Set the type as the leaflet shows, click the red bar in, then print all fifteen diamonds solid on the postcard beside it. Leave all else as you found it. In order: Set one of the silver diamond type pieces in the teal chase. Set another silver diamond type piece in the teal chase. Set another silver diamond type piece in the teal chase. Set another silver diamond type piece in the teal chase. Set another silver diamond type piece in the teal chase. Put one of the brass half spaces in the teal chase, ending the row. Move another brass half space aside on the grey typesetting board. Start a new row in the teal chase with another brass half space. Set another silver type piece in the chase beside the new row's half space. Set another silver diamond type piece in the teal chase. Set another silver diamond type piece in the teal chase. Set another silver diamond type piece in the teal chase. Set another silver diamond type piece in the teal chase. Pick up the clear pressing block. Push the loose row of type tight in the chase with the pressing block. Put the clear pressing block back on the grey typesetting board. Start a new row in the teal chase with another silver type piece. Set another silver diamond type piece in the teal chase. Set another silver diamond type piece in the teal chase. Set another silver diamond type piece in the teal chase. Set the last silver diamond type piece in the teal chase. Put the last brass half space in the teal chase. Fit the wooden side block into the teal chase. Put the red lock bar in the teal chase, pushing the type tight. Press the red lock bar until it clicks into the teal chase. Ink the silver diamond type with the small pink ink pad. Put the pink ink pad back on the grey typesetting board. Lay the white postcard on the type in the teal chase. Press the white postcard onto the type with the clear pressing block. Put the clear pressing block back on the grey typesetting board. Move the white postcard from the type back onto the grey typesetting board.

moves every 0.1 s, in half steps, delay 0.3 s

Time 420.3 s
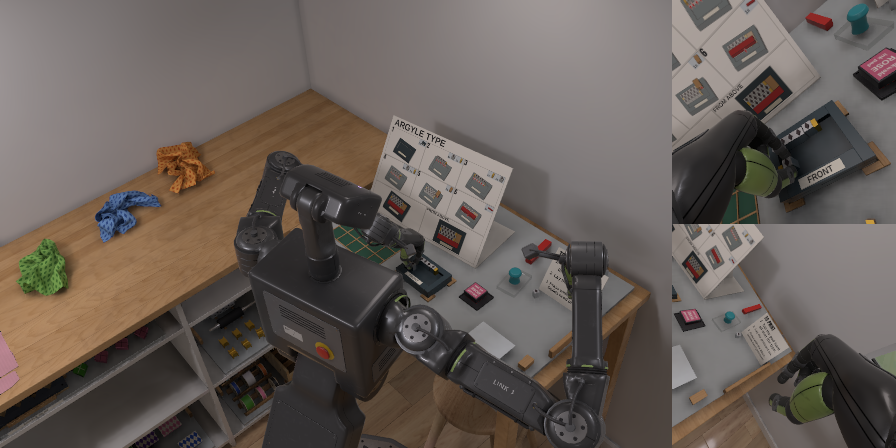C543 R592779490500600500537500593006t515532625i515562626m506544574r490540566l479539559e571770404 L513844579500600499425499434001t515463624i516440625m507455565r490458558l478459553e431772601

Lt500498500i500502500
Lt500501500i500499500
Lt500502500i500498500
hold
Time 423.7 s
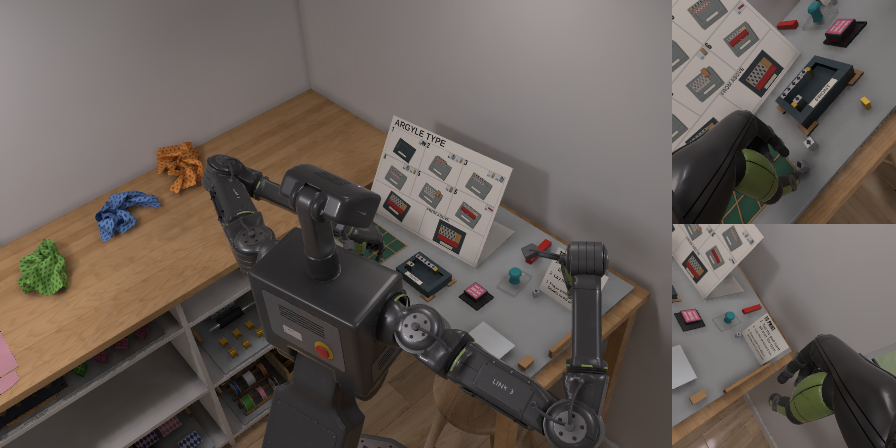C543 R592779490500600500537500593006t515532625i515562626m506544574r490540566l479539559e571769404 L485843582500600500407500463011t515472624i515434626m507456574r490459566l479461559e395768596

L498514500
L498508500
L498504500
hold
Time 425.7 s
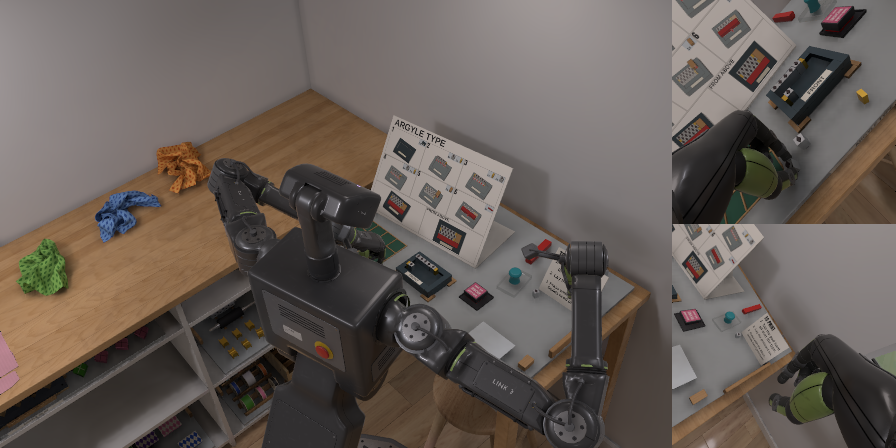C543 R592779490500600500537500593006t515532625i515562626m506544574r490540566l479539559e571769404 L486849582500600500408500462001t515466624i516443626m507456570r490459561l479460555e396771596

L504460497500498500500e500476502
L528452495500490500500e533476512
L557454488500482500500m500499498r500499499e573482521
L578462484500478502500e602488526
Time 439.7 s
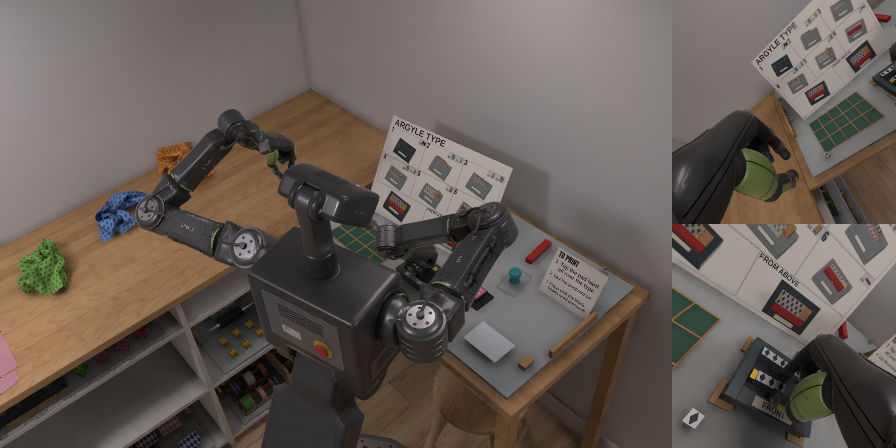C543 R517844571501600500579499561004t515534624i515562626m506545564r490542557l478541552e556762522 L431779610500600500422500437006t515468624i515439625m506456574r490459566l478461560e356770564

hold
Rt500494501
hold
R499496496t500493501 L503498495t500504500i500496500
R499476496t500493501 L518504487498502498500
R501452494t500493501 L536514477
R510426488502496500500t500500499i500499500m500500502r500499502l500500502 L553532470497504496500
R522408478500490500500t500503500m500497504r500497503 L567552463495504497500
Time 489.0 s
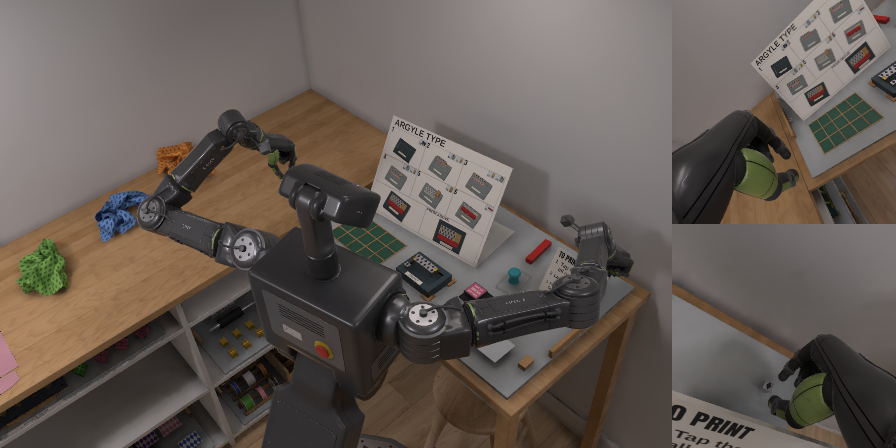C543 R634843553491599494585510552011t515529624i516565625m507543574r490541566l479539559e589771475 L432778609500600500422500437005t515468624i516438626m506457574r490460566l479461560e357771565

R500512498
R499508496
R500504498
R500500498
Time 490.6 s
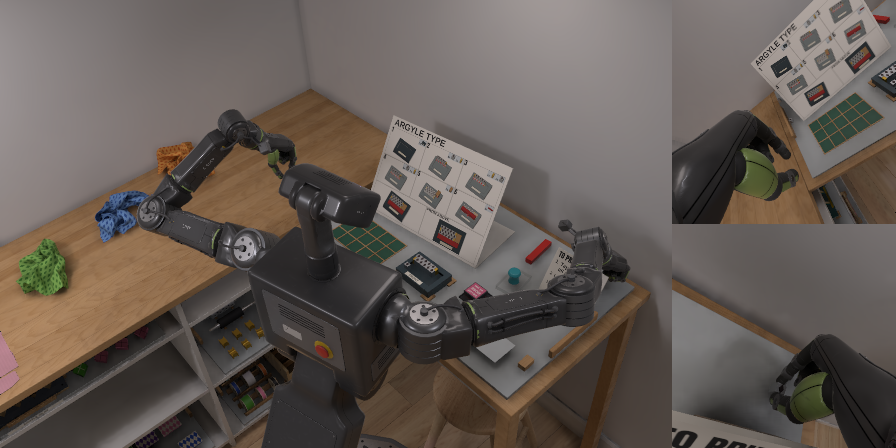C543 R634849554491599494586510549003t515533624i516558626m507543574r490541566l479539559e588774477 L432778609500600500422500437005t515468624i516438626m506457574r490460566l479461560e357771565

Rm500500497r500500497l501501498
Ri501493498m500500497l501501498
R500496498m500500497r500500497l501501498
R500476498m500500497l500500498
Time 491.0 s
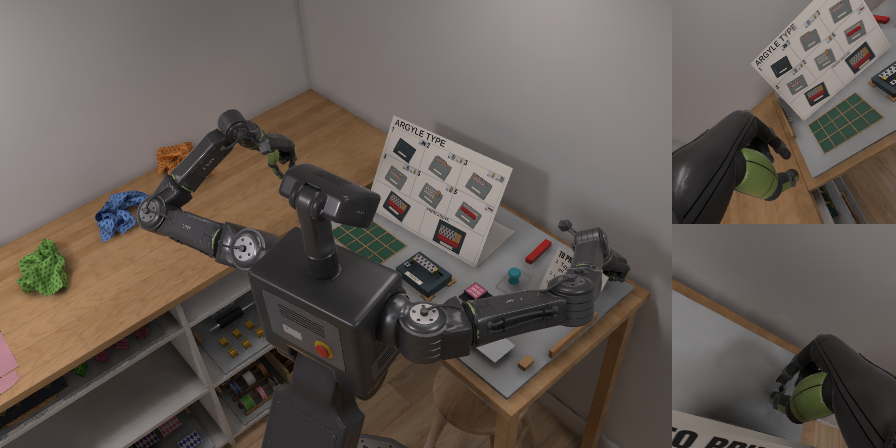C543 R634849554491599494586510549001t515534624i516557625m507544570r490540562l479540556e588774477 L432778609500600500422500437005t515468624i516438626m506457574r490460566l479461560e357771565

R498452500
R490428512502500500500t501507498m500500497r500501498l500501498e501458496
R478412522504500499500e502452502 Le503502504
R456404528504498497500e501456496
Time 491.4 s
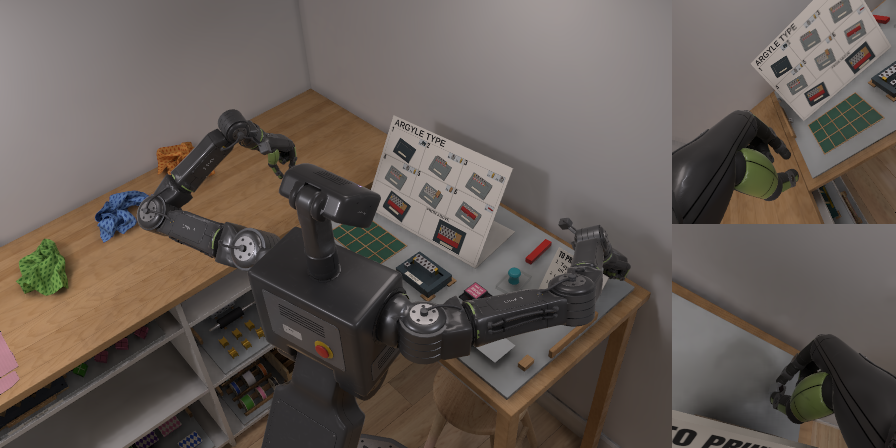C543 R634844554491599494586510549001t515534624i516557626m507544567r490540559l478540553e588772476 L432778609500600500422500437005t515468624i516438626m506457574r490460566l479461560e357771565

R436406526505498495500m500501499r500502499e501460486
R419408525509498492500e501456482
R409422517509498492500e499460486
R401430516511496494500
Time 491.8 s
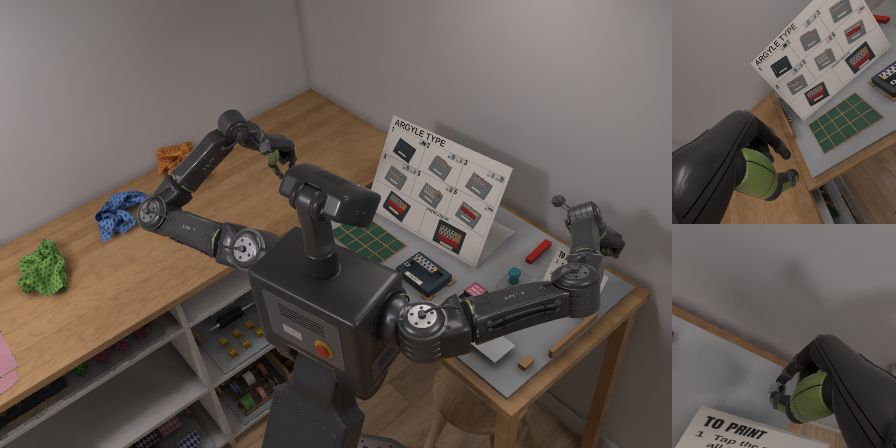C543 R626825560494600498586506551001t515534624i516557626m507544564r490542558l478542552e589762474 L432778609500600500422500437005t515468624i516438626m506457574r490460566l479461560e357771565

R393440515511496494500
R389452514509496494500
R384458513507494495500
R382468511505494495500
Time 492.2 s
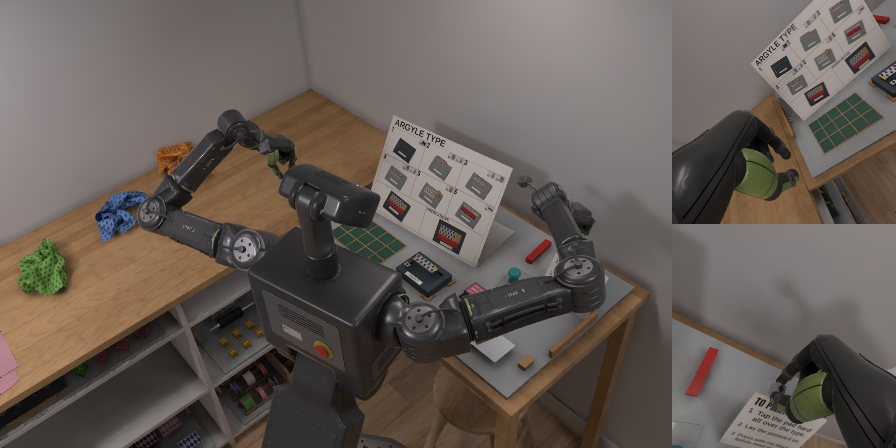C543 R605810564500600505585497553002t515534624i516557626m507545564r490543557l478542552e589754471 L432778609500600500422500437005t515468624i516438626m506457574r490460566l479461560e357771565

R380476510505494495500
R378486510502494498500
R378494510498494500500e475478562
R380504510496494503500
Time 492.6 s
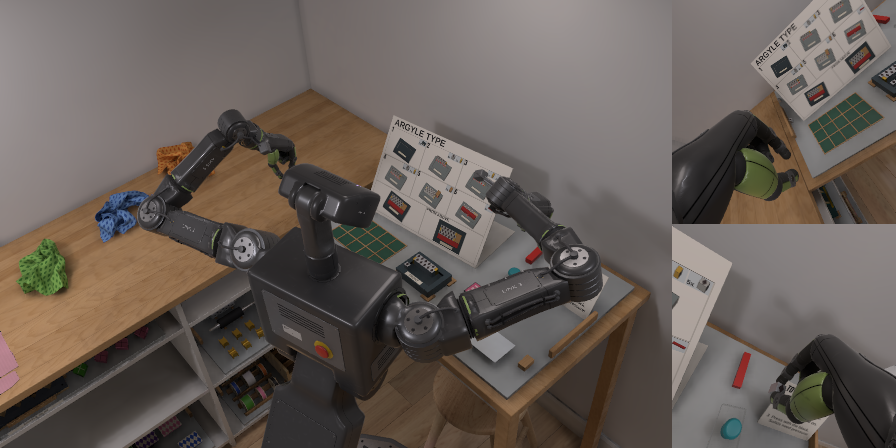C543 R580803567504599510583491556002t515534624i516557626m507545564r490543557l478542552e587750477 L432779609500600500422500437005t515468624i516438626m506457574r490460566l479461560e357771565

R382514509494494503500
R384526509493496505500
R386536509491496506500
R392550510491496506500
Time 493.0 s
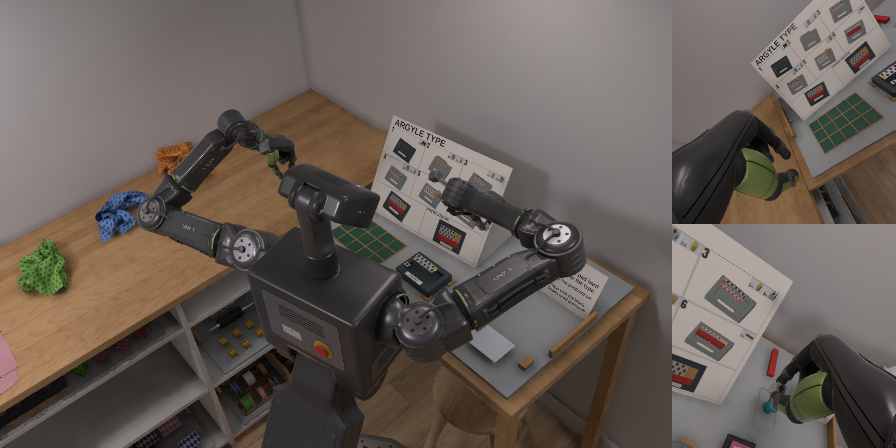C543 R557804569504600509581492559002t515534624i516557626m507545564r490543557l478542552e582747487 L432779609500600500422500437005t515468624i516438626m506457574r490460566l479461560e357771565

R398560510491496506500
R408572509491496506500
R420576506492496503500
R436574506494498503500
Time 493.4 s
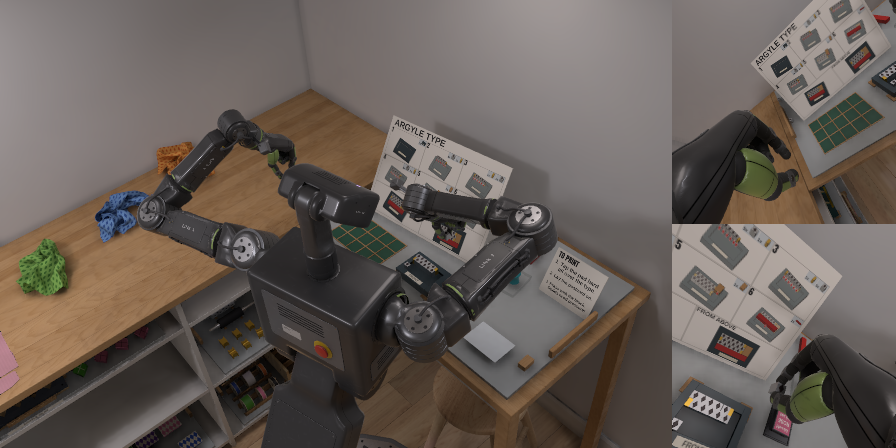C543 R530815572500600501579499562002t515534624i516557626m507545564r490543557l478542552e570751509 L432779609500600500422500437005t515468624i516438626m506457574r490460566l479461560e357771565

R450566505
R466554502
R476542500
R488522500
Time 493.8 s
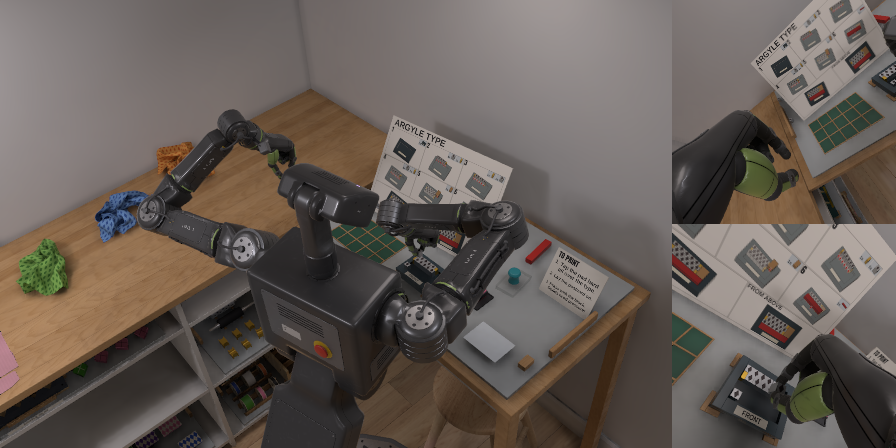C543 R516831573498600497578504563002t515534624i516557626m507545564r490543557l478542552e560760520 L432779609500600500422500437005t515468624i516438626m506457574r490460566l479461560e357771565

R498504498
hold
hold
hold
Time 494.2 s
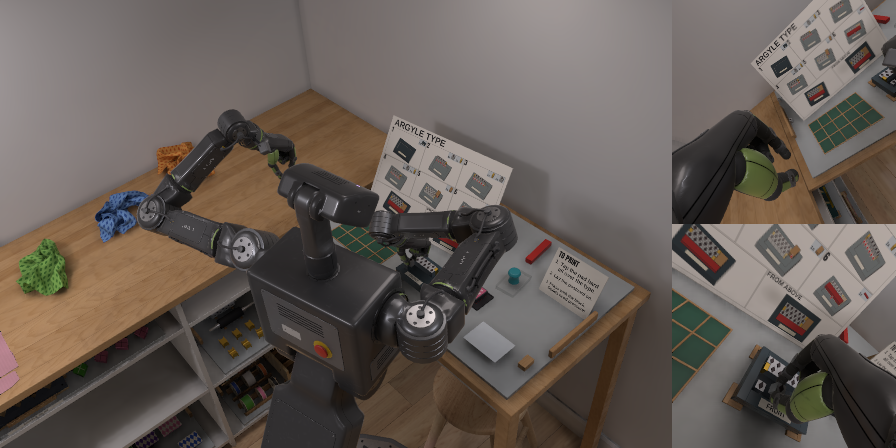C543 R512837574497600497578504563002t515534624i516557626m507545564r490543557l478542552e557764522 L432779609500600500422500437005t515468624i516438626m506457574r490460566l479461560e357771565

hold
R502498498
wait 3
R504508497500502500500
R506520499500504500500
R504528499500504500500
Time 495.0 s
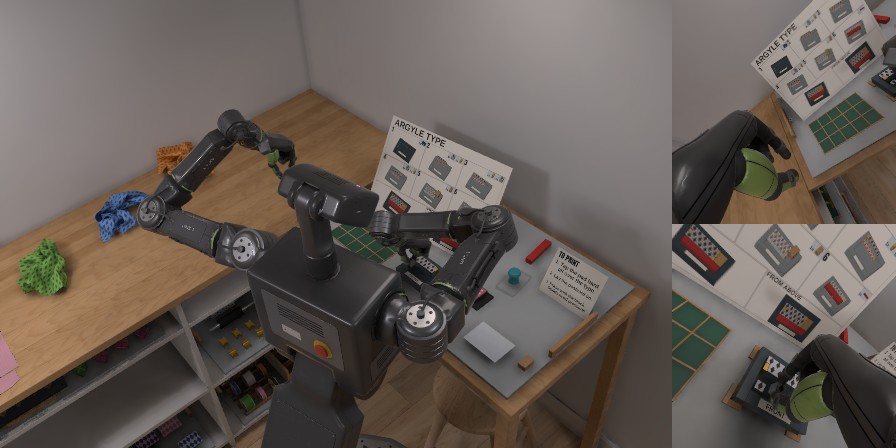C543 R513837574497600497578504563002t515534624i516557626m507545564r490543557l478542552e557764522 L432779609500600500422500437005t515468624i516438626m506457574r490460566l479461560e357771565

R500528498
R497518496
R495510497
R496504499
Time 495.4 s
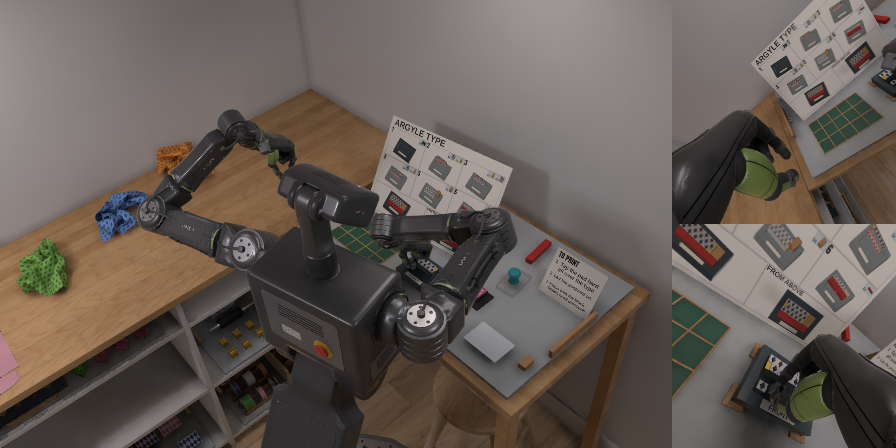C543 R513841574497600497579504561002t515534624i516557626m507545564r490543557l478542552e556766522 L432779609500600500422500437005t515468624i516438626m506457574r490460566l479461560e357771565

R496502501
hold
Rt501505498i501495498
Rt500502500i500498500
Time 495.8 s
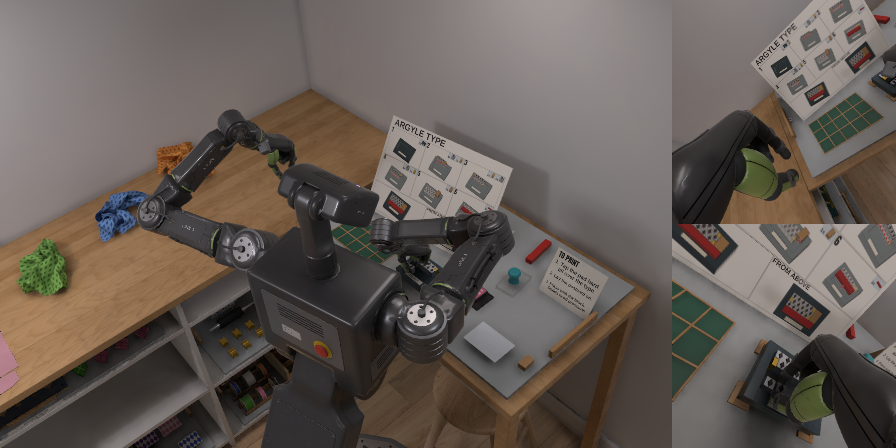C543 R512844574497600497579504561002t515534624i516557626m507545564r490543557l478542552e555769523 L432779609500600500422500437005t515468624i516438626m506457574r490460566l479461560e357771565

Rt500499500i500501500
Rt500497500i500503500
hold
hold
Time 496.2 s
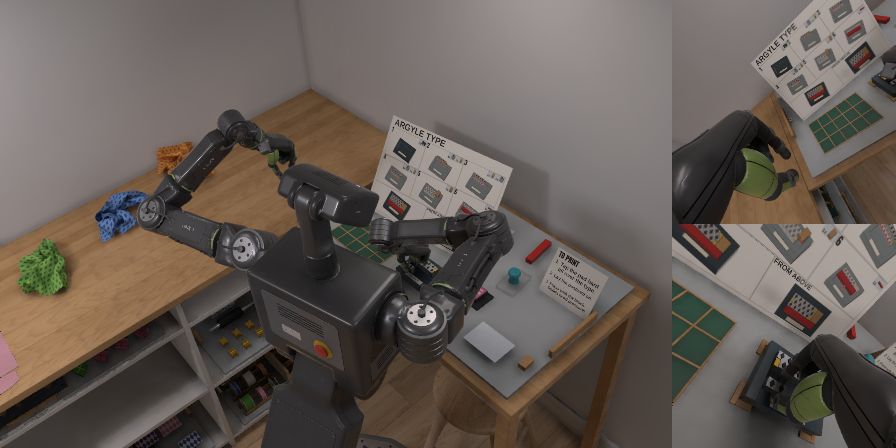C543 R512844575497600497579504561003t515534624i516558626m507545564r490543557l478542552e555769523 L432779609500600500422500437005t515468624i516438626m506457574r490460566l479461560e357771565

Rt500501500i499502500m500500502r500500502l500499502
Rt500501500m500501504l500500503
Rm500499506r500497504l500498505
Rm499500504r500498504
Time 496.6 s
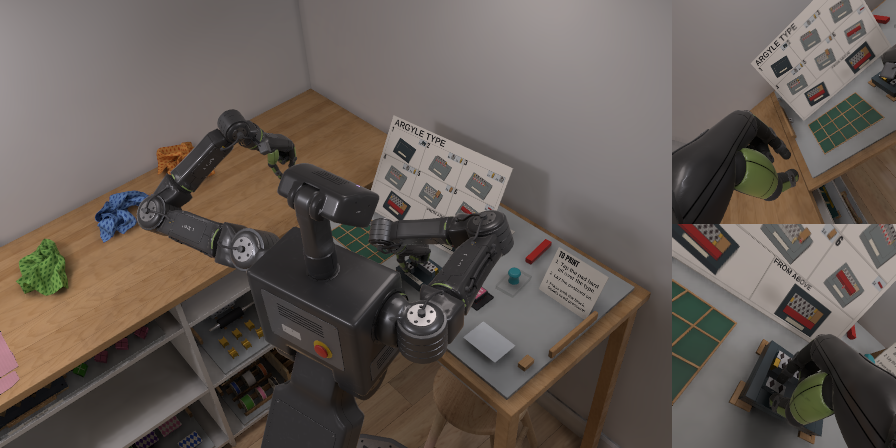C543 R512844575497600497579504561006t515531624i516561626m507545564r490543557l478542552e555769523 L432779609500600500422500437005t515468624i516438626m506457574r490460566l479461560e357771565

Rr500499504
Rm500500502r500500502l501500501
Rr500500502l501500501 L503498495
L508498497497500496500
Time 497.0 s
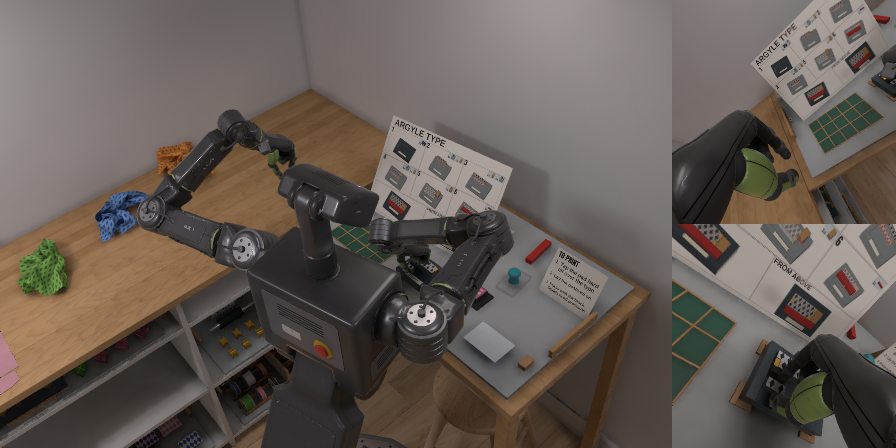C543 R512844575497600497579504561006t515532624i515562626m506545570r490540562l478539557e555769523 L432779609500600500422500437005t515468624i516438626m506457574r490460566l479461560e357771565

Rm500499501 L515498495493500493500
L523500494488500490500
L531500492485500486500
L539498493483498483500
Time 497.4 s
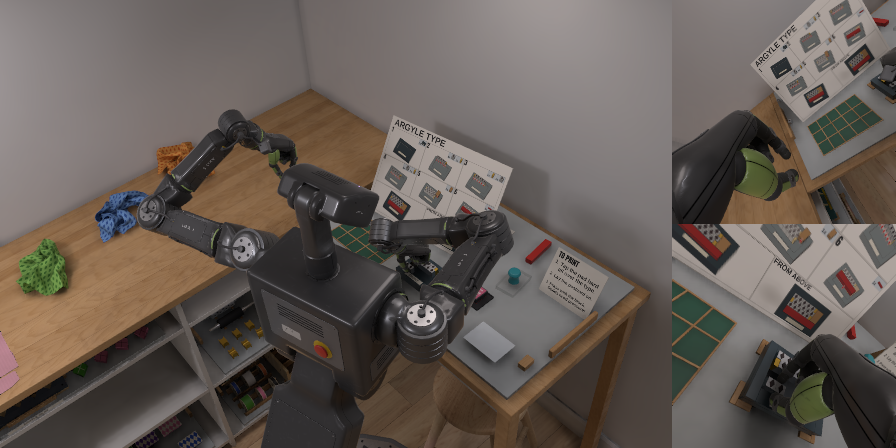C543 R512844575497600497579504561006t515532624i515562626m507544571r490541564l479539558e555769523 L433779609502600498422501437005t515468624i516438626m506457574r490460566l479461560e357771565

L548498493478496480500
L553498492473494476500
L559496491469492473500
L564494494462490468500
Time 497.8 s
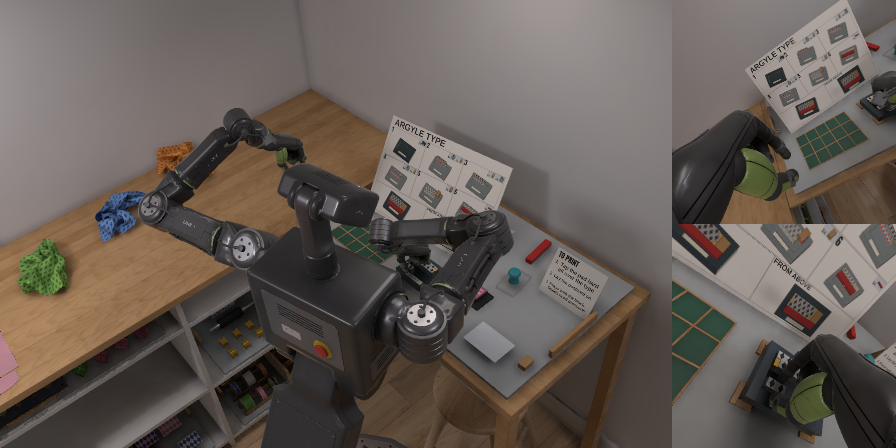C543 R512844575497600497579504561005t515532624i515562626m507543572r490541564l479539558e555769523 L442779608515598484423501436005t515468624i516438626m506457574r490460566l479461560e359769568

L569492498457486465500
L572490503451482464500
L573486509446478463500
L574486515440474462500
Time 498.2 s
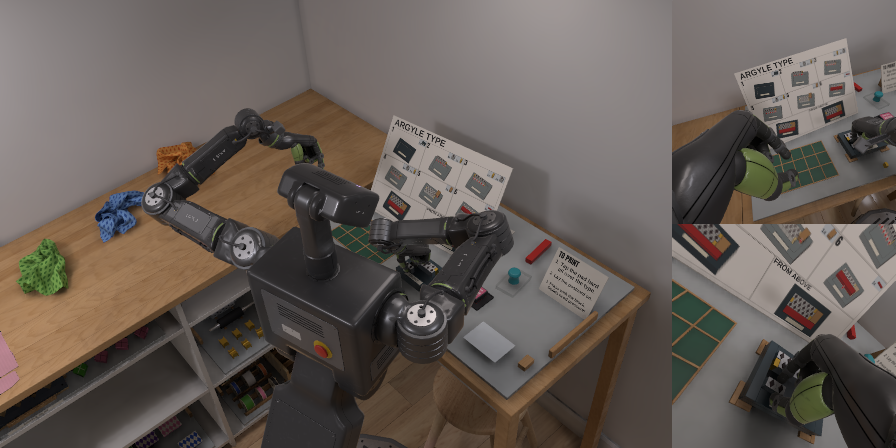C543 R512844575497600497579504561005t515532624i515561626m507543572r490541564l479539558e555769523 L455778606534587464427500432005t515468624i516438626m506457574r490460566l479461560e360766570

L573486523436470463500
L570488536432466462500
L564496551428462460500
L557508569422456461500
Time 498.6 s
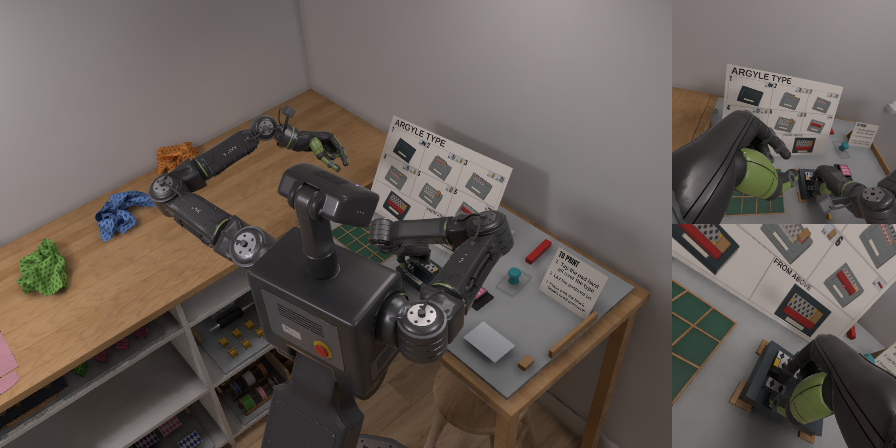C543 R512844575497600497579504561005t515532624i515561626m507543572r490541564l479539558e555769523 L472775609561554442438487422005t515468624i516438626m506457574r490460566l479461560e364763575

L546524583418450464500
L532548598413444467500
L515570605409438470500
L498574602409436470500
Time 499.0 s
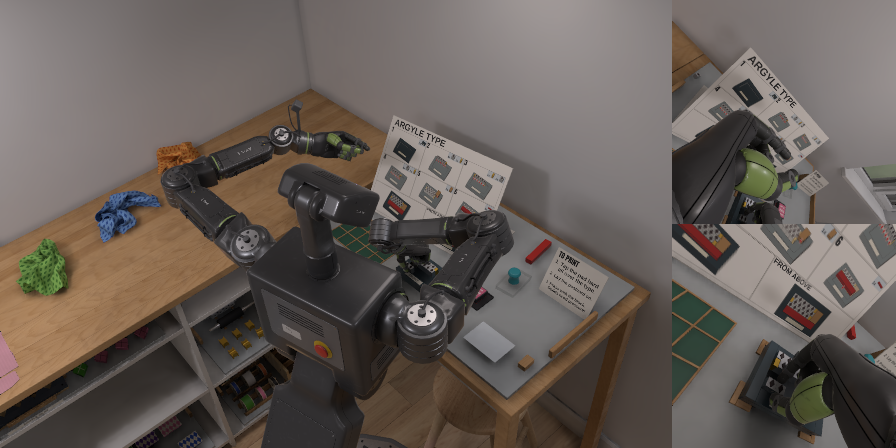C543 R512844575497600497579504561005t515532624i515561626m507543572r490541564l479539558e555769523 L486773622586501449454459421005t515468624i516438626m506457574r490460566l479461560e370762581

L483554582415438467500
L474520558426446465500
L470492534435456465500e490522492
L469478520439464466500e488506490
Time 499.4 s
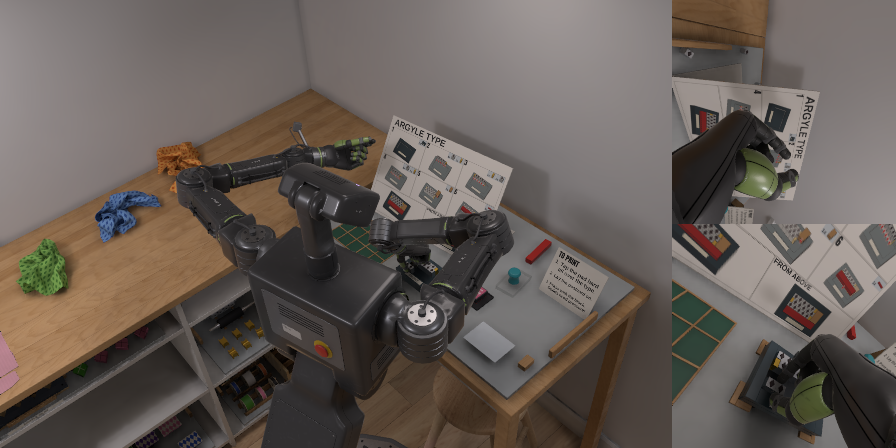C543 R512844575497600497579504561005t515532624i515561626m507543572r490541564l479539558e555769523 L488787648591460512471419450005t515468624i516438626m506457574r490460566l479461560e377771586

L468476512437466465500
Rm500500501 L466496504431468468500
Rr500500501l500500501 L463510507423464465500e493500493
L456528514409458460500
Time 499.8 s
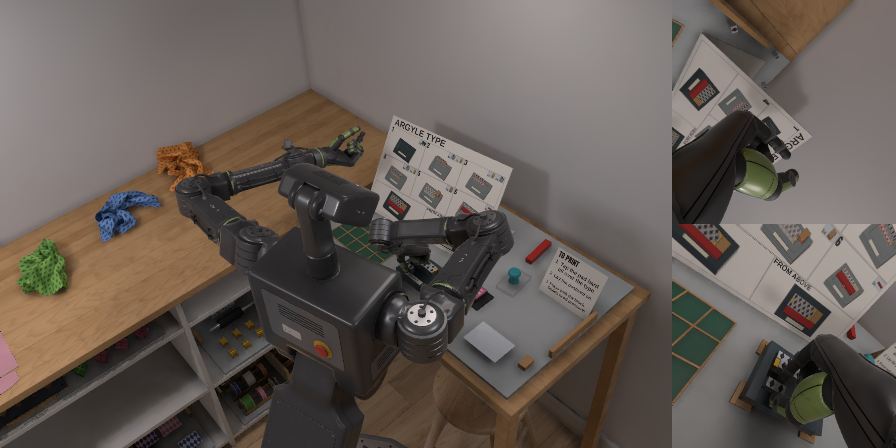C543 R512844575497600497579504561005t515532624i515562626m507543572r490541564l479539558e555768523 L480785656569456557459411482005t515468624i516438626m506457574r490460566l479461560e374774584

L452544517403452457500
L452544517409450458500
L459542511419450458500
L462538505426448461500e507494507
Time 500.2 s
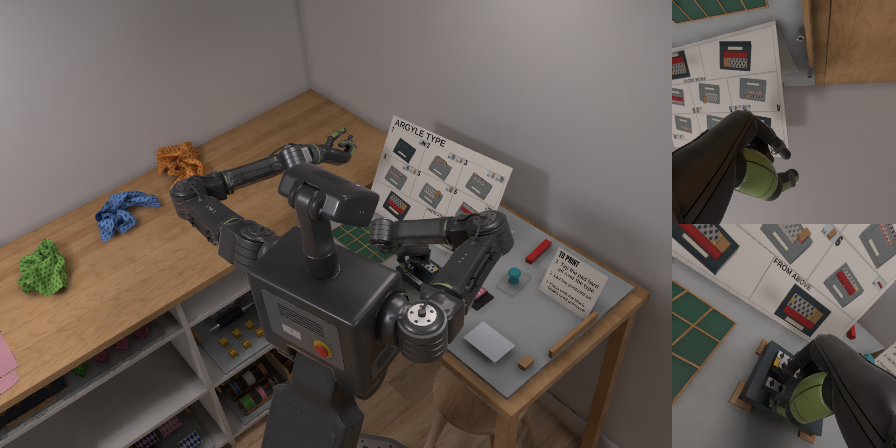C543 R512844575497600497579504561005t515532624i515562626m507543573r490541565l479539559e555768523 L469792661537491593434427519005t515468624i516438626m506457574r490460566l479461560e373774583

L467534498428448462500e507492507
L472528491432450464500e505494505
L479526484437452467500e505494505
L482520479439452468500
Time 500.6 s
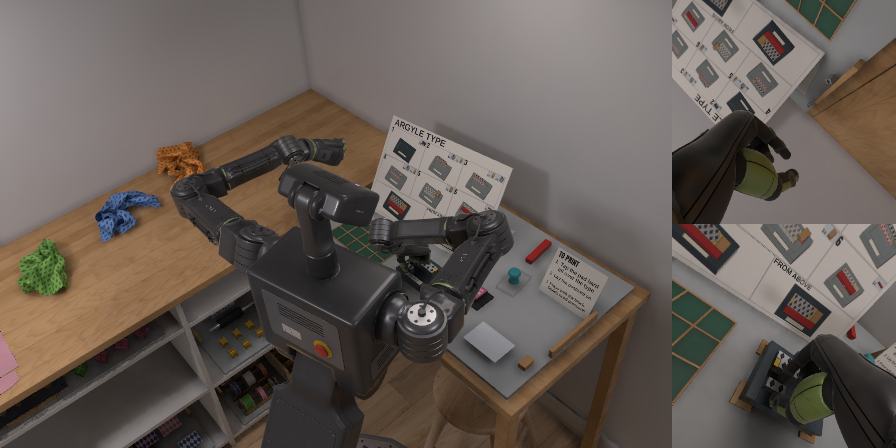C543 R512844575497600497579504561005t515532624i515562626m507543573r490541565l479539559e555768523 L461802663508534594411460522005t515468624i516438626m506457574r490460566l479461560e374774583

L486514478444454472500
L490510477446456473500
L493506475451458476500
L494502477456462480500
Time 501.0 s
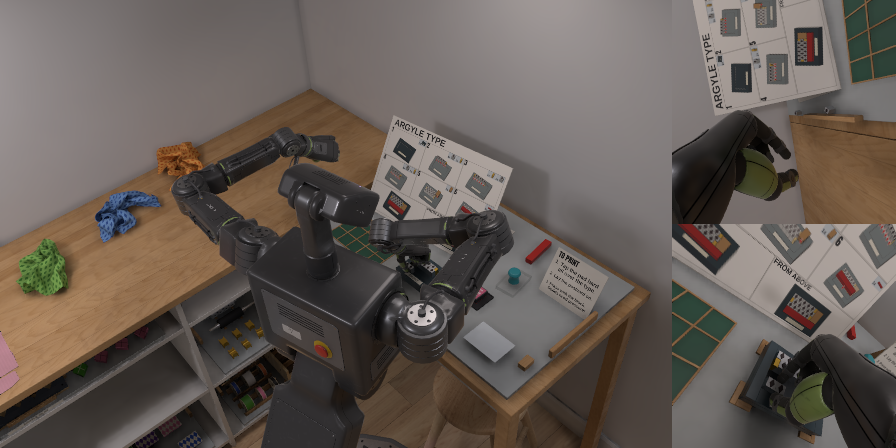C543 R512844575497600497579504561005t515532624i515562626m507543573r490541565l479539559e555769523 L455809659492573568401490499005t515468624i516438626m506457574r490460566l479461560e374772584

L496500476460466481500e505492505
L498498478465468484500
L498496480469472487500
L501496482472476489500
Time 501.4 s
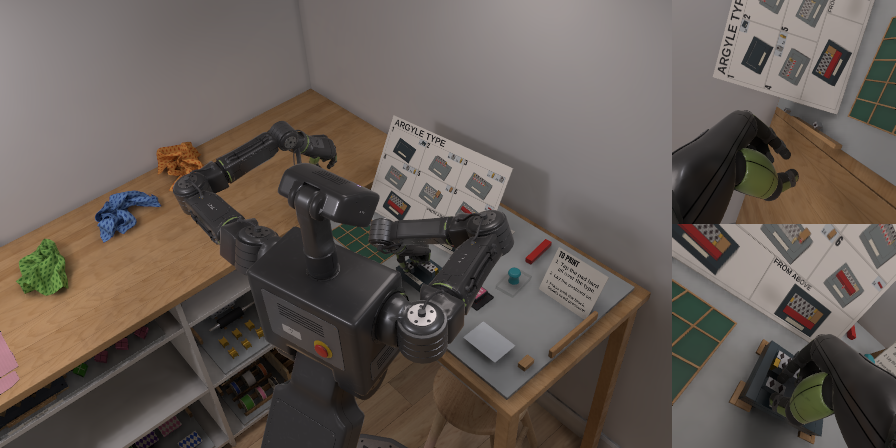C543 R512844575497600497579504561005t515532624i515562626m507543573r490541565l479539559e555769523 L453812653491593535404502471005t515468624i516438626m506457574r490460566l479461560e375772585

L501494486476480490500
L502492487480484491500
L502494489485488495500
L501496492489490496500
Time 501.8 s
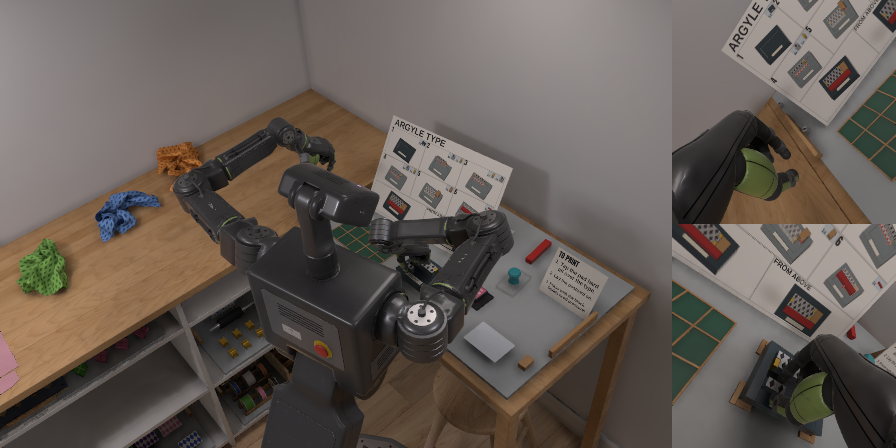C543 R512844575497600497579504561005t515532624i515562626m507543573r490541565l479539559e555769523 L453812648497600509413502450005t515468624i516438626m506457574r490460566l479461560e376771585

L501496494
hold
L501496496500500500500
hold
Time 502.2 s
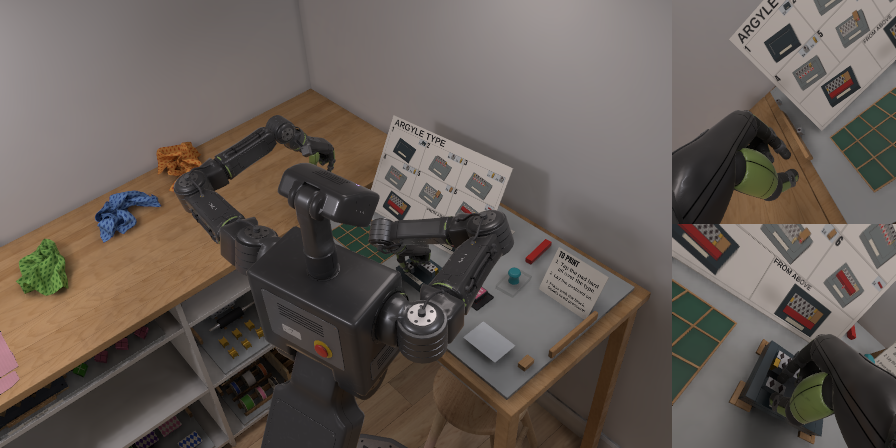C543 R512844575497600497579504561005t515532624i515562626m507543573r490541565l479539559e555768523 L454811647500600500417500444005t515468624i516438626m506457574r490460566l479461560e376771585

hold
L516508511t500504500i499497499
L535522526t500505500i499495499
Rm499500501 L552544537e557516536
Rr500500501 L561562544
L565572547
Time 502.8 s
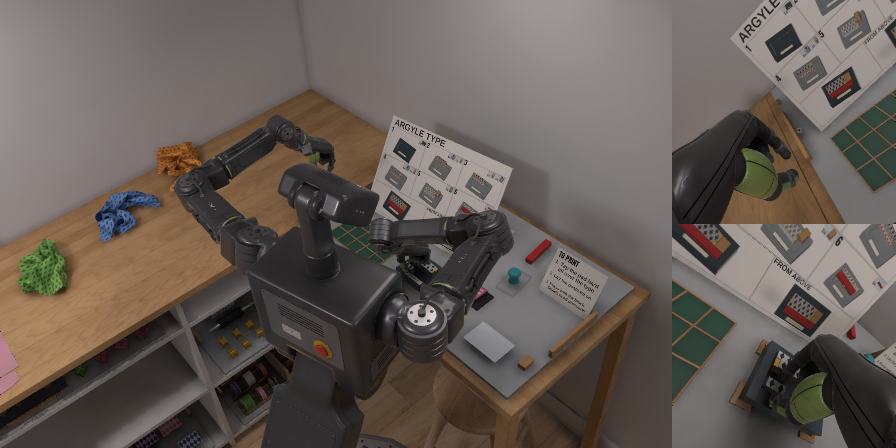C543 R512844575497600497579504561005t515532624i515562626m507543573r490541565l479539559e555768523 L456812649500600500417500444007t515469624i516437625m506457574r490460566l479461560e380773588

L566580549
L559574544
L551562535
L540546527
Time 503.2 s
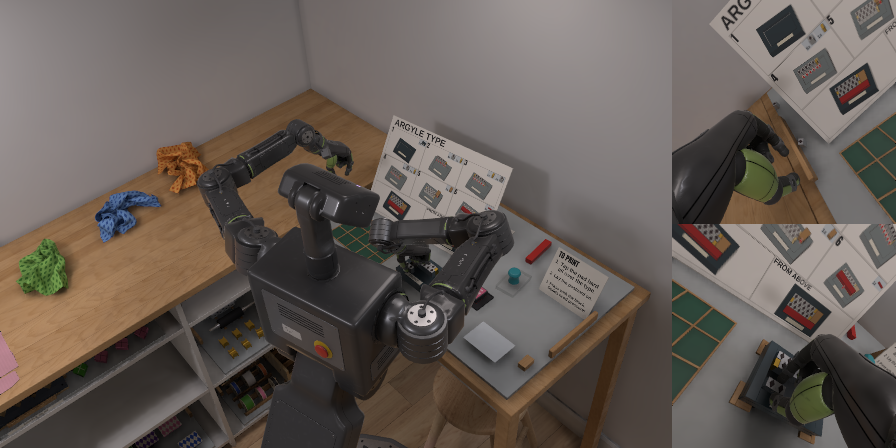C543 R512844575497600497579504561005t515532624i515561626m506543574r490541566l479539559e555769523 L467824657500600499417499444012t515472624i515434625m506457574r490460566l479461560e391777594

L530532521
Ri500501500 L516516511
hold
hold
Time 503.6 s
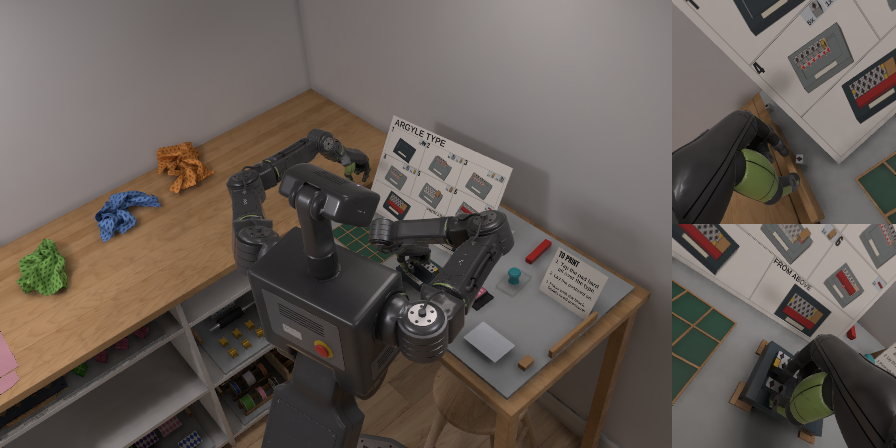C543 R512844575497600497579504561005t515532624i515561625m506543574r490541566l479539559e555769523 L478839666500600499417499444012t515472624i515433625m506457574r490460566l479461560e408783598

hold
L503508493502504500500
L508520490502508500500
L508524490500510500500
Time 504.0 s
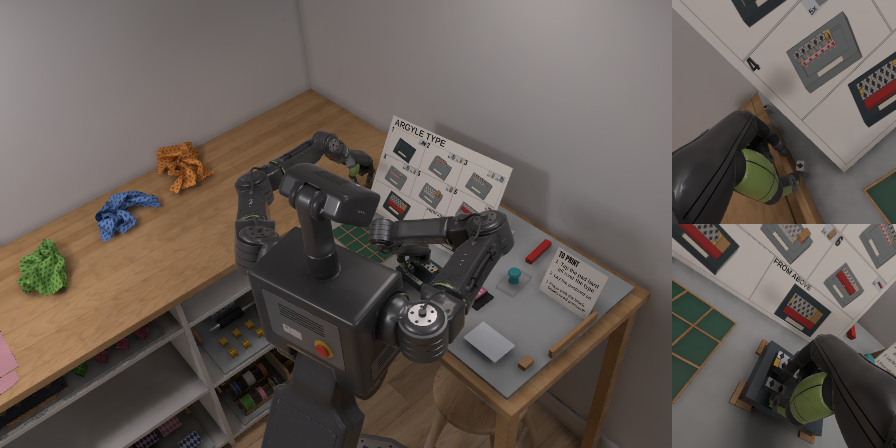C543 R512844575497600497579504561005t515532624i516561625m506543574r490541566l479539559e555769523 L480841668500600500417500444012t515472624i515433625m506457574r490460566l479461560e411785598

L503522493500508500500
L499518496
L500512498
L502506498
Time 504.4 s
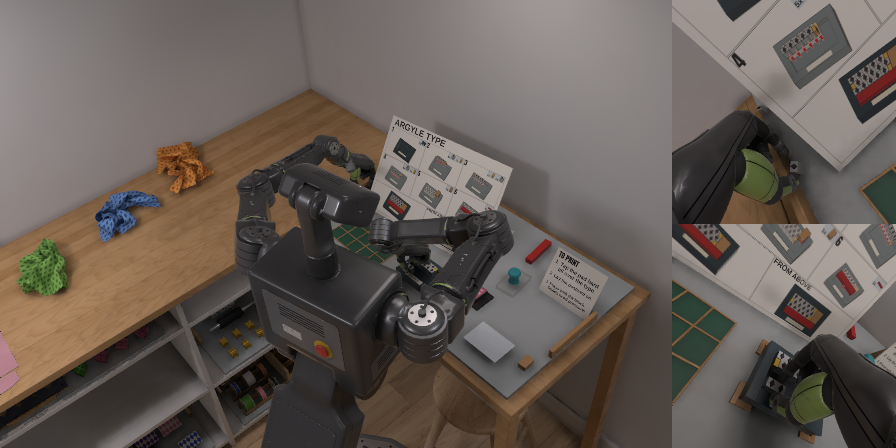C543 R512844575497600497579504561005t515532624i516562625m506543574r490541566l479539559e555769523 L482845667500600500414500448012t515472624i515433625m506457574r490460566l479461560e412787598

L501502496
hold
hold
hold
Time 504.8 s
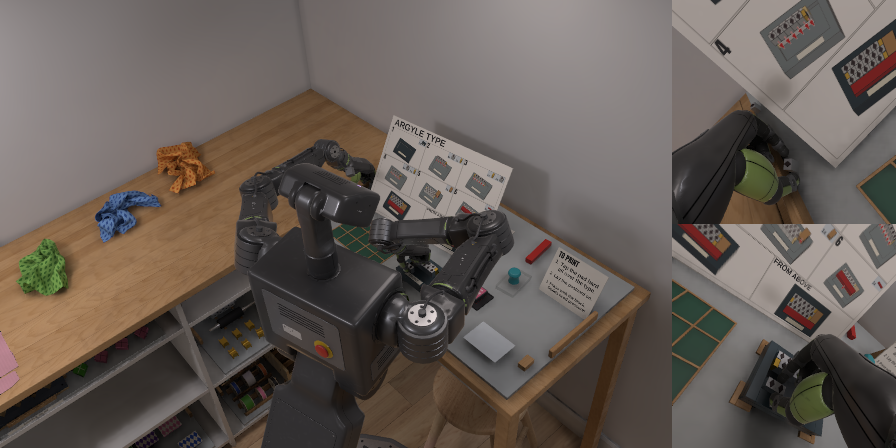C543 R512844575497600497579504561005t515532624i516561625m506543574r490541566l479539559e555769523 L481849667500600500414500450012t515472624i515433625m506457574r490460566l479461560e414788598

Lt500494500i500503500
hold
Li500503500
Lt500495500i500504500
Ri499500500 Lt500496500
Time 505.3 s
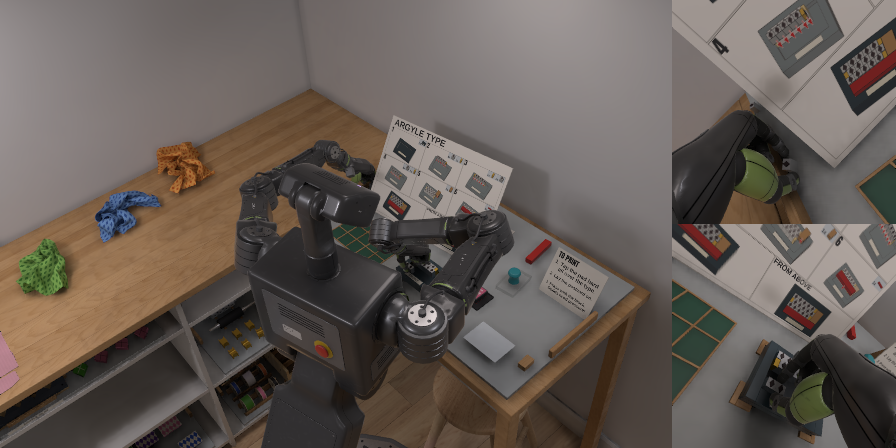C543 R512844575497600497579504561005t515532624i516561625m506543574r490541566l479539559e555769523 L481849667500600500414500450007t515469625i515435625m506457574r490460566l479461560e414789597

Lt500495500i500504500
Lt500498499i500501500
Lt501494497i501505498m500500498r500500498l500500498
Lt500493498i501507498m500500497r500500497
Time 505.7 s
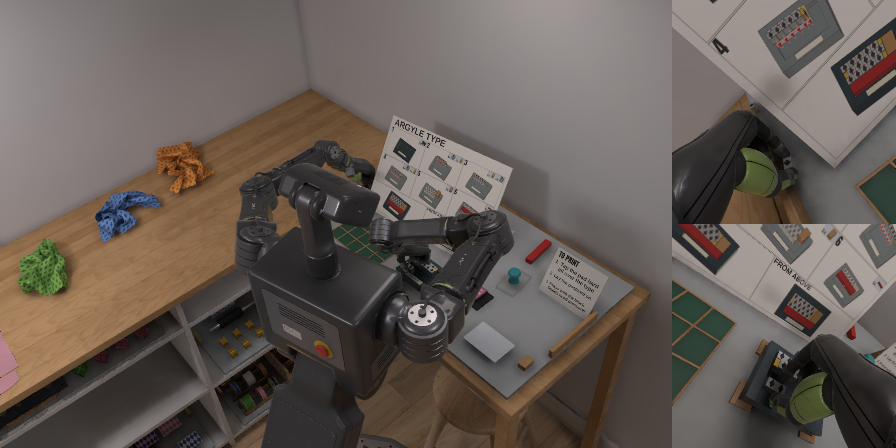C543 R512844575497600497579504561005t515532624i515561625m506543574r490541566l479539559e555769523 L481849667500600500414500449003t515465625i515438625m506457574r490460566l479461560e414789597

Lt500493498m500500497l501500497
Lm500500497r500500497
Lm500500497r500500497l501499497
Li501507498m500500497
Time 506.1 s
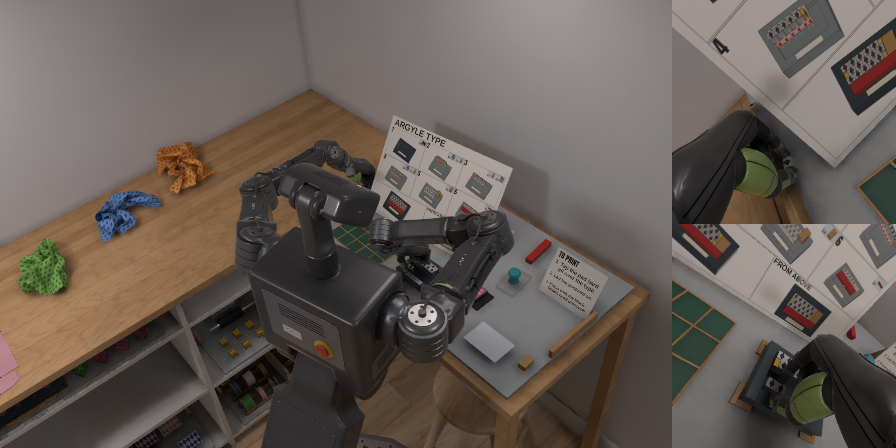C543 R512844575497600497579504561005t515532624i515561625m506543574r490541566l479539559e555769523 L481849667500600500414500449001t515464624i515439625m507457572r491460564l479461558e414789597

R501488496 L499484496m500500497r500500497l500500498
R504470491 L499460496m500500497r499499498l500500498
R522458474500496500500 L501430494500496500500e489464508
R546456451500490500500 L502404489500490500500m500500497r499499499l500499499
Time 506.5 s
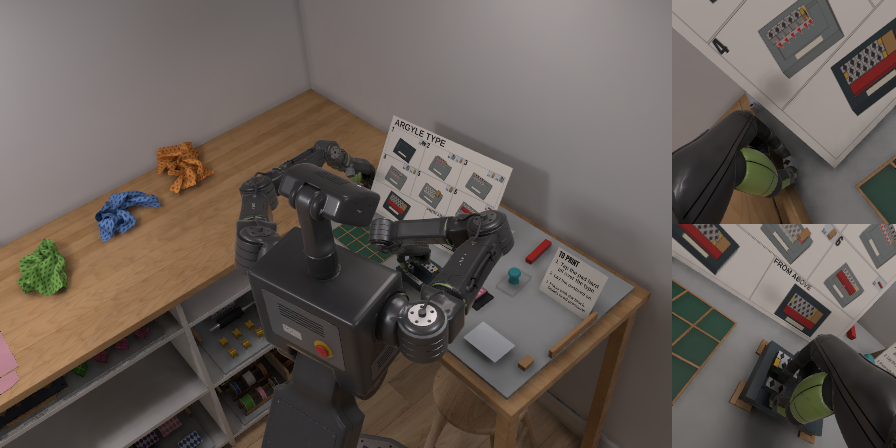C543 R512843575497600497579504561005t515532624i515561625m506543574r490541566l479539559e555768523 L481848667500600500414500450001t515464624i515439625m507456568r491460560l479460555e413788598

R565452433502488500500 L504386479500484502500
R573444424502486498500 L510378466500478502500
R575436421500486498500 L513380451500474500500m500499500r500499499l500499499
R575434421500486498500 L517388438500474500500
